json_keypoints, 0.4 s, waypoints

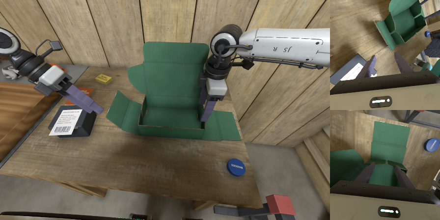R 496 -122 84, 2 0 -100, -100 1 -2, 75. L 440 276 121, -1 -51 -86, -39 -79 48, 69. Base. Camera 145 5 482, 65 4 -76, 6 -100 0
{"right": {"points": [493.8, -122.0, 204.1, 543.3, -122.3, 84.9, 448.0, -121.7, 83.4]}, "left": {"points": [441.3, 338.1, 223.8, 422.7, 241.1, 142.2, 457.9, 311.5, 99.6]}, "base": [0.0, 0.0, 0.000]}

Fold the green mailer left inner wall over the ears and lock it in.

{"right": {"points": [492.6, -123.2, 190.3, 540.5, -123.7, 70.2, 444.5, -123.2, 70.3]}, "left": {"points": [513.4, 344.4, 197.4, 507.1, 240.8, 122.5, 517.5, 314.5, 73.0]}, "base": [0.0, -0.1, 0.000]}
